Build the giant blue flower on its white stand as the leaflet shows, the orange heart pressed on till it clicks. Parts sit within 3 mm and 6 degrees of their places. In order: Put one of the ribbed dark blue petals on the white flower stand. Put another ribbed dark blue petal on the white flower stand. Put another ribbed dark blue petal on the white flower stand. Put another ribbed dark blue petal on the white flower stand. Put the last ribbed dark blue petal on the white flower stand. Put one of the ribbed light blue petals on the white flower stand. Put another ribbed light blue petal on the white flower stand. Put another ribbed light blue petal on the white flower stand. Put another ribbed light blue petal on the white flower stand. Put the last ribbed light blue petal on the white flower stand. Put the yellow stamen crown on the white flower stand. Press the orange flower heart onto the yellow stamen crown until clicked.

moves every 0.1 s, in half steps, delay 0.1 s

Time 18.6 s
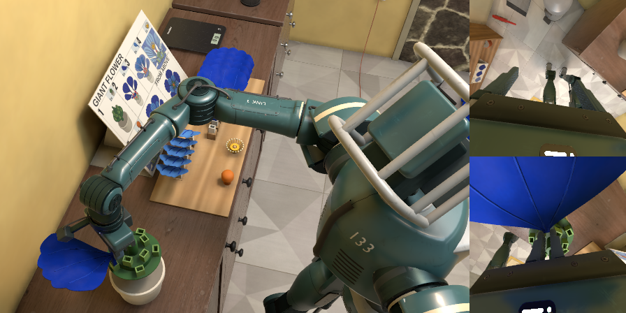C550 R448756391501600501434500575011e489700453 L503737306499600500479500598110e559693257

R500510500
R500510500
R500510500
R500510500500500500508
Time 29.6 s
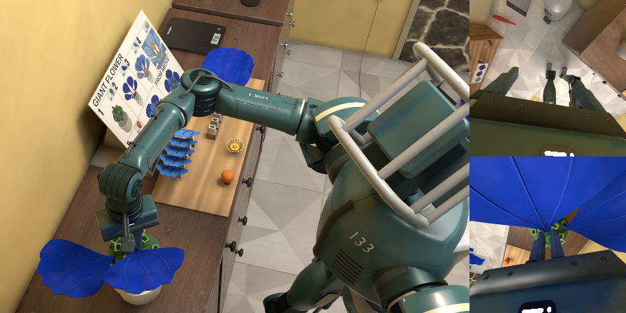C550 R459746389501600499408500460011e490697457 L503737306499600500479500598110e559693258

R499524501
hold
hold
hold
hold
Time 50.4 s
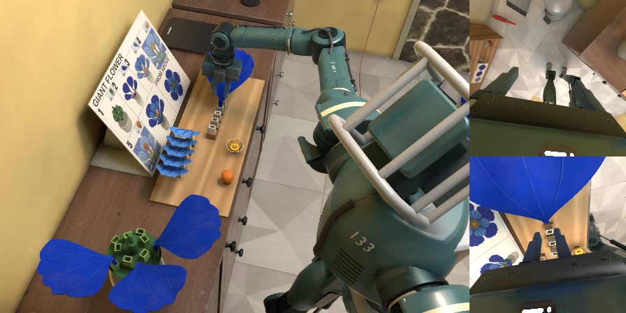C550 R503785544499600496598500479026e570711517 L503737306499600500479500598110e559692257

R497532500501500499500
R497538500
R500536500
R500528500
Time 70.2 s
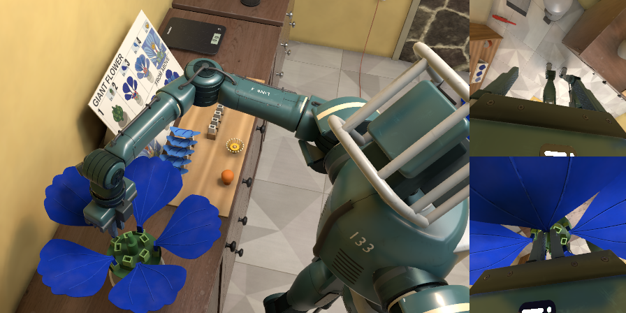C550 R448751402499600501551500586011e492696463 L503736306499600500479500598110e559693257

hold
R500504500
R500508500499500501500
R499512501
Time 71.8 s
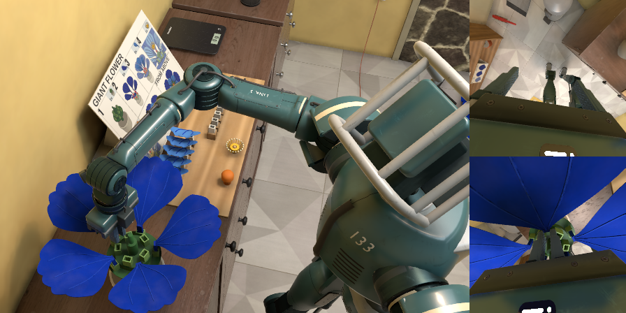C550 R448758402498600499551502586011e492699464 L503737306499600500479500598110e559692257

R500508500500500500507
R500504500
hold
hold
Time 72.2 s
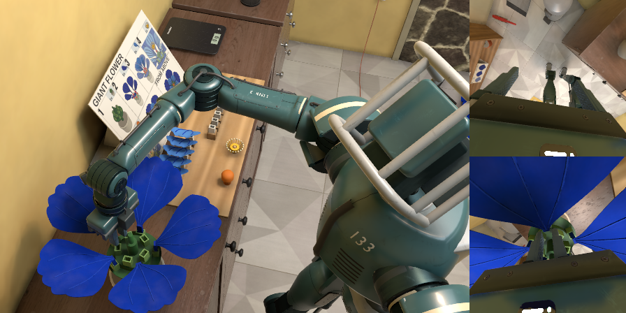C550 R448760402498600499551502586018e492700464 L503737306499600500479500598110e559692257

hold
hold
R500482500
R500462500
R501444501
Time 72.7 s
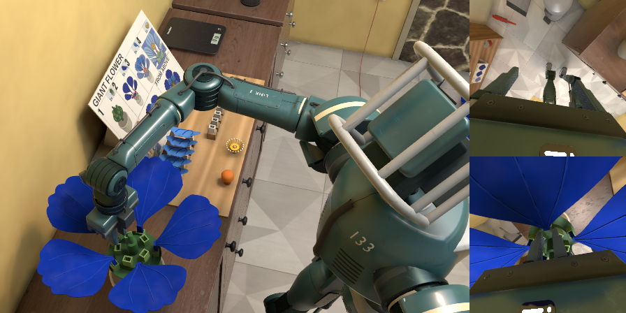C550 R448757402498600499551502586018e492700464 L503737306499600500479500598110e559692257

R503430503500498500508
R506416516500494500500e509458510
R511412533501486501500
R520432568503472503500
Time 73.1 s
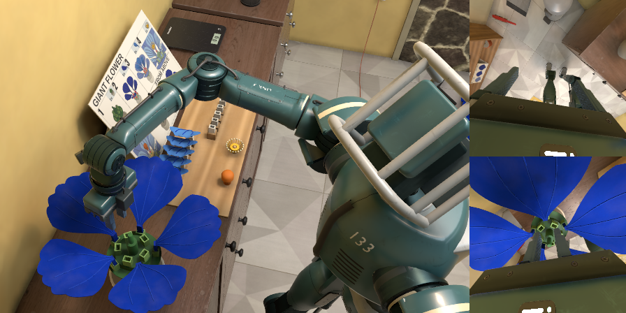C550 R448741405498600499549502587026e493693465 L503737306499600500479500598110e559693257

R529458597503460503500
R533484613501452504500
R531496617502448506500
R532502615502446506500e569512591
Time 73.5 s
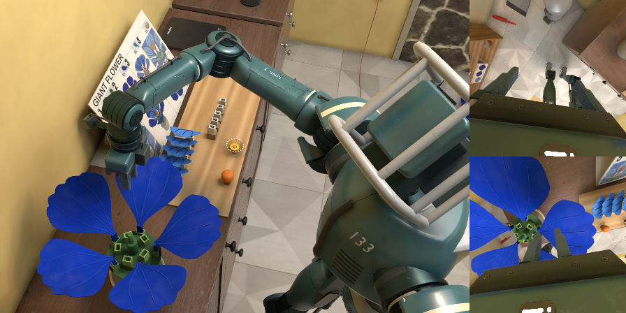C550 R455733425495600499519502598026e502691481 L503737306499600500479500598110e559693257

R532502615502446506500
R532502615502446506500
R534506614501446504500
R534518614500446506500
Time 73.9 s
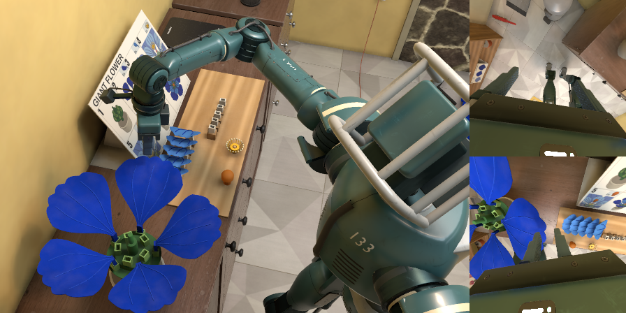C550 R462733450491600497479501598026e518695500 L503737306499600500479500598110e559693257

R531530611500446506500
R530542607500446506500
R529552600500446506500
R529558600500444506500
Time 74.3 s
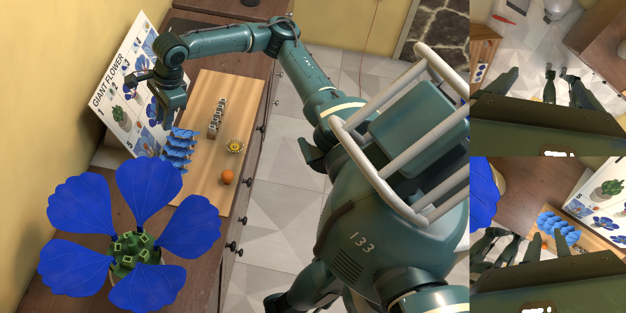C550 R469741474489599491442501582026e537702512 L503737306499600500479500598110e559693257

R528558598498446504500
R529560597497446503500
R531564598496446504500
R531566595497448505500e541510504
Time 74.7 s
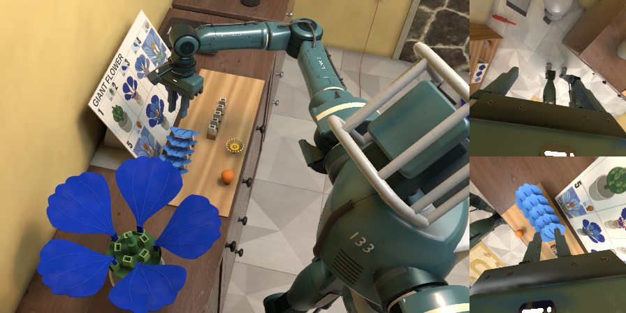C550 R476754495492598484415501552026e553705516 L503737306499600500479500598110e559693257

R530570591498452504500e525510502
R521578572499464501500e507504499
R514584549499480501500e496502498
R507582526501490501500
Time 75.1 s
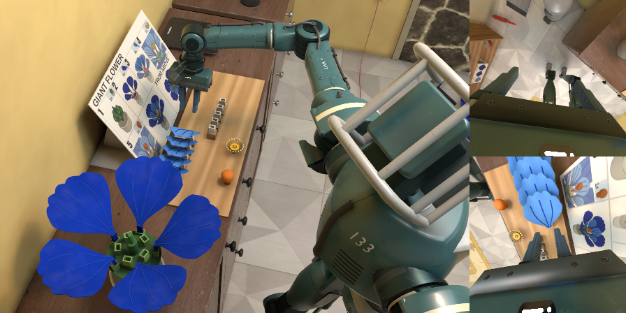C550 R481770512495598479403501524026e558707517 L503736306499600500479500598110e559693258

R502570509
R500554500
R500540500
R500522500
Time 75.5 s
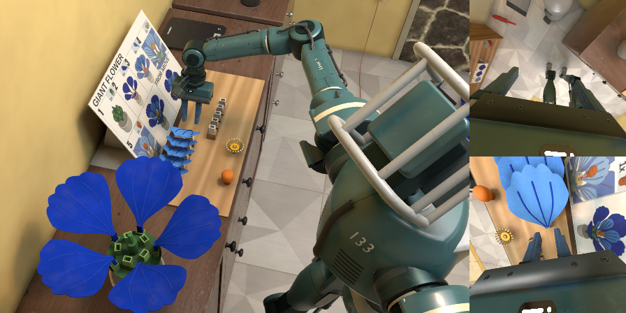C550 R482784514495598480402500522026e556707516 L503737306499600500479500598110e559693257

R500506500
hold
hold
R500518500499500499500
R499534499497498497500
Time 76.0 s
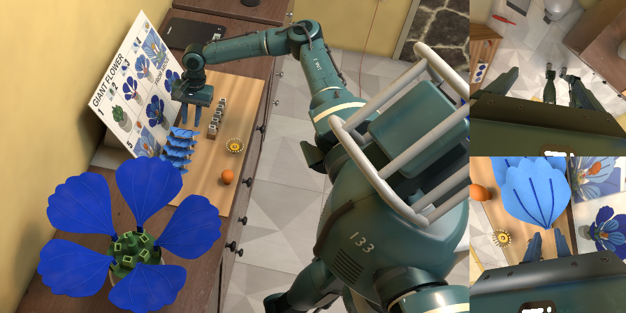C550 R482786514495598480402500522026e555706516 L503737306499600500479500598110e559693257

R497540500
R497536500500500500500
R500526500
R500516500
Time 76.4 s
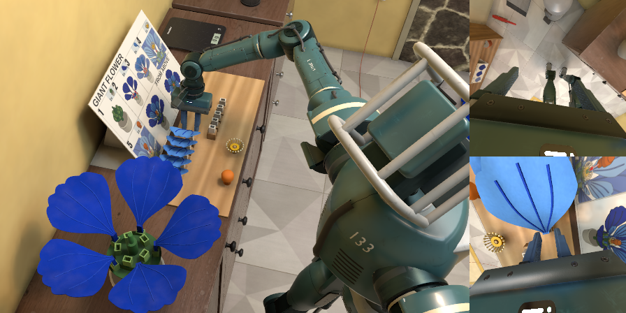C550 R482794514497598479402501521026e550707516 L503737306499600500479500598110e559693257

R500508500
hold
hold
R500500500500500500496
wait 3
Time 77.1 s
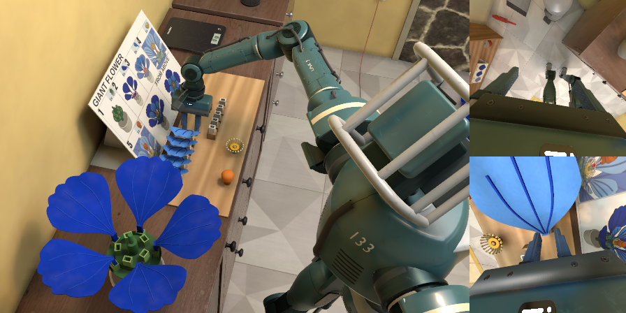C550 R482796514496598479402501521026e549707515 L503737306499600500479500598110e559693257

hold
R500500500500500500496
R500500500500500500496
R500500500500500500496
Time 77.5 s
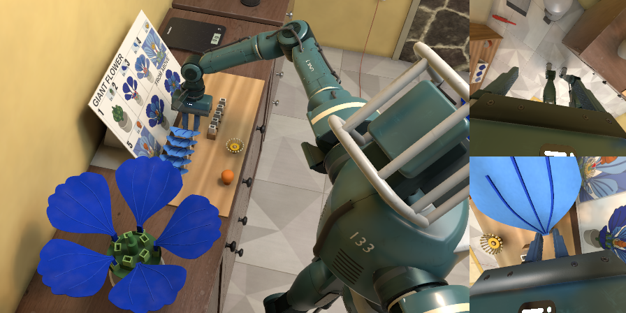C550 R482796514496598479402501521018e549707515 L503737306499600500479500598110e559693257

R500500500500500500496
R500500500500500500496
R500500500500500500496
hold
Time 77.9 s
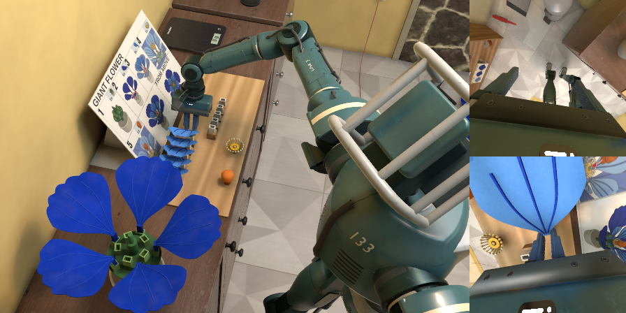C550 R482796514497598479402501521012e549707515 L503737306499600500479500598110e559693257

R499500499500500500497
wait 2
R499500501496500501500
R499498501491500502500
R499494501
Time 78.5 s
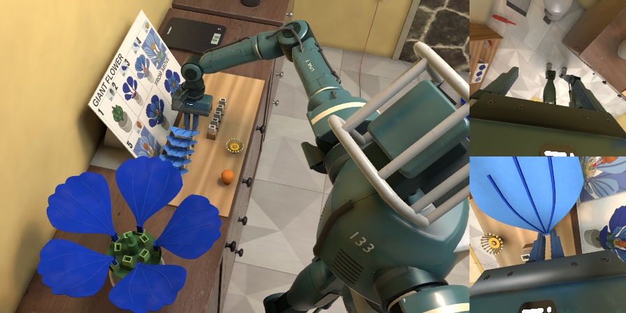C550 R482796514497597478402502521011e549707515 L503737306499600500479500598110e559693257

R499490501
R499486501
R500484500
R500488500
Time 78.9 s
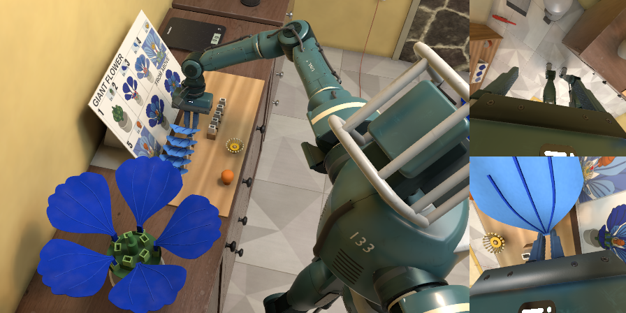C550 R482794514496597475402501521011e550707515 L503737306499600500479500598110e559693257

hold
hold
hold
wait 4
R501486501
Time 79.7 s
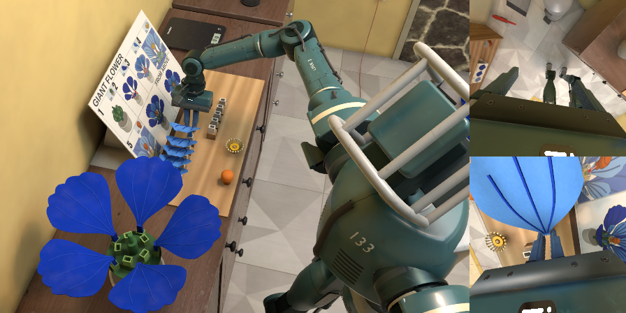C550 R482793514496597475402501521011e551707516 L503737306499600500479500598110e559693257

R501466501
R500446500
R500434497
R499420490
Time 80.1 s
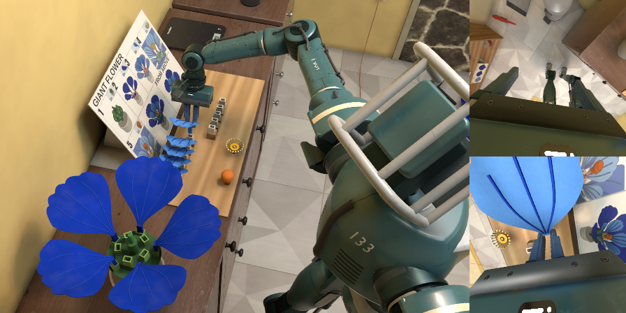C550 R482786514496597475402501521011e554706516 L503737306499600500479500598110e559693257

R496408477
R490406453e510506499
R484410431
R481418415
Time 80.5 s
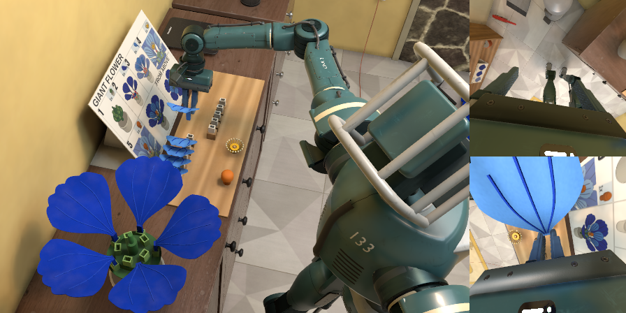C550 R481767509495597475402501521011e558706517 L503737306499600500479500598110e559693258

R482424407
R479426404
R479426404
R479426404
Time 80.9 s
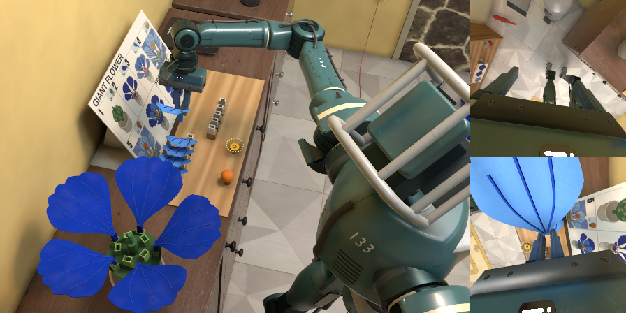C550 R477750490495597476402501521011e552705516 L503737306499600500479500598110e559693258

R480428405
R478432402
R478438399e434472473
R477452395499500501500e433468469
